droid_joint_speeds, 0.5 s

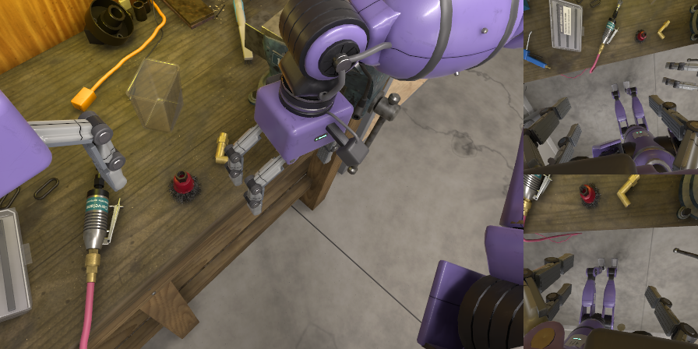R joints 150 92 -94 125 -58 89 -102, 439 -175 1098, -3 9 -100, -26 -96 -8, 128. L joints 164 69 -88 92 -49 111 -116, 478 101 1301, 0 0 -100, 0 -100 0, 128. Torso joints 370. Camera 294 60 1592, 30 -37 -88, -71 -70 5

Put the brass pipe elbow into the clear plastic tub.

[0.23, -0.11, -0.26, 0.03, -0.07, -0.03, 0.09, 0.00, 0.00, 0.00, 0.00, 0.00, 0.00, 0.00, 0.00, 0.00, -0.001]
